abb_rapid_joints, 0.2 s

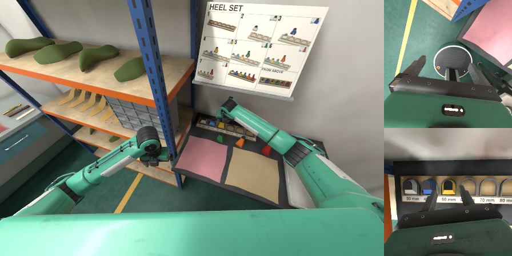R joints 51 29 -60 77 -144 75 52, 745 -229 89, 42 -9 -90, -18 -98 2, 56. L joints 31 34 -50 129 51 -115 69, 398 147 154, 0 0 -100, 0 -100 0, 110. Torso joints 743. Base. Camera 134 0 730, 65 -1 -76, -2 -100 0
T_ROB_R: MoveAbsJ [51.4,29.2,-59.6,77.4,-144.5,75.1,52.0], vmax, fine, tool0;
T_ROB_R: g_MoveTo 56.5;
T_ROB_L: MoveAbsJ [31.3,33.5,-50.1,129.2,50.8,-115.3,69.1], vmax, fine, tool0;
T_ROB_L: g_MoveTo 110.0;
Set_torso [742.9];
Set_base [0.0,0.0,0.0];

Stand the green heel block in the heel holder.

T_ROB_R: MoveAbsJ [50.2,35.4,-60.8,85.2,-136.0,69.2,34.1], vmax, fine, tool0;
T_ROB_R: g_MoveTo 57.0;
